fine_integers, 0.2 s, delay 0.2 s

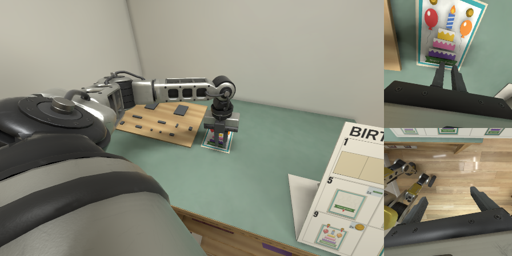R 319 -271 1037, 0 0 -100, 71 -71 0, 100. L 427 285 877, -4 -16 -99, 52 -84 12, 17. Base. Head 49 44. Camera 94 62 1323, 47 55 -69, 75 -66 0
31884,-27053,103703,-29012,-12035,-63,9972,42736,28521,87735,28803,8104,-1274,1688,0,0,0,8550,7626

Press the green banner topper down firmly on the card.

31883,-27057,103709,-29012,-12036,-68,9972,45745,30815,88183,29911,8301,-316,6827,-8,-1,2,8534,7624
